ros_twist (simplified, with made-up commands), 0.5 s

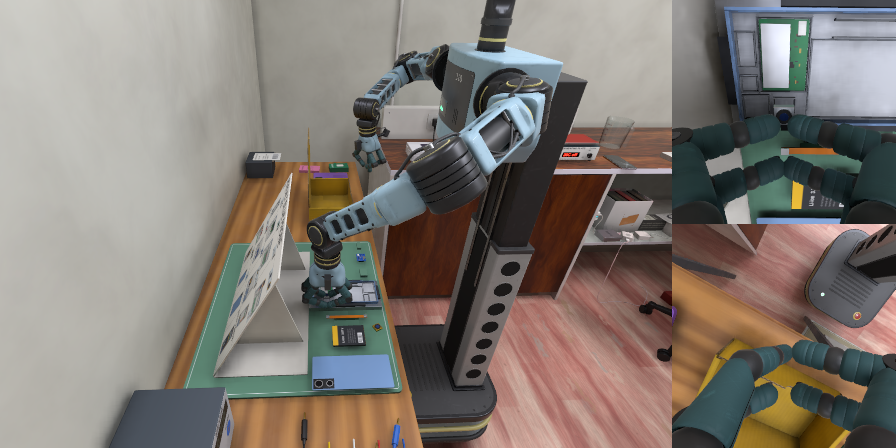R 271 -291 141, -12 -7 -99, -51 86 0, 0, tips 1 0 133, 19 13 106, -19 13 105, -19 -12 105. L 439 270 29, 0 0 -100, -100 0 0, 4, tips 19 10 108, 19 -10 108, -19 -6 108, -19 6 108. Base. Camera 458 913 676, -5 -84 -54, -100 5 2

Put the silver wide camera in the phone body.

right_twist: {linear: {x: 0.000, y: 0.000, z: 0.000}, angular: {x: 0.00, y: 0.00, z: 0.00}}
right_gripper: {position: 0.000}
right_thumb: {thumb_x: 0.000, thumb_y: 0.000, thumb_z: 0.000}
right_index: {index_x: 0.000, index_y: 0.000, index_z: 0.000}
right_middle: {middle_x: 0.000, middle_y: 0.000, middle_z: 0.000}
right_ring: {ring_x: 0.000, ring_y: 0.000, ring_z: 0.000}
left_twist: {linear: {x: 0.000, y: 0.001, z: -0.021}, angular: {x: 0.00, y: 0.00, z: -0.03}}
left_gripper: {position: 0.000}
left_thumb: {thumb_x: 0.000, thumb_y: 0.000, thumb_z: 0.000}
left_index: {index_x: 0.000, index_y: 0.000, index_z: 0.000}
left_middle: {middle_x: 0.000, middle_y: 0.000, middle_z: 0.000}
left_ring: {ring_x: 0.000, ring_y: 0.000, ring_z: 0.000}
cmd_vel: {linear: {x: 0.000, y: 0.000}, angular: {z: 0.000}}
